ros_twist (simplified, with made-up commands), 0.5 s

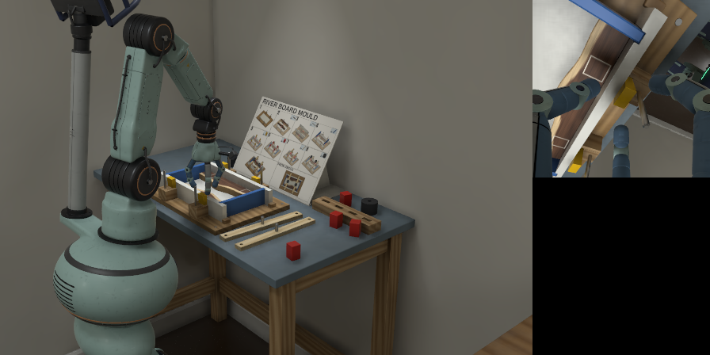R 278 85 115, -3 1 -100, -100 2 3, 60, tips 0 -32 146, 34 19 147, -37 21 147. Base. Camera -866 -1520 931, 61 70 -37, 75 -66 0

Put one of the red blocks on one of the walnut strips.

twist: {linear: {x: 0.102, y: -0.202, z: 0.008}, angular: {x: -0.01, y: -0.01, z: -0.85}}
gripper: {position: 0.075}
thumb: {thumb_x: 0.000, thumb_y: -0.002, thumb_z: -0.001}
index: {index_x: -0.010, index_y: -0.005, index_z: -0.001}
middle: {middle_x: 0.015, middle_y: -0.009, middle_z: 0.000}
cmd_vel: {linear: {x: 0.000, y: 0.000}, angular: {z: 0.000}}
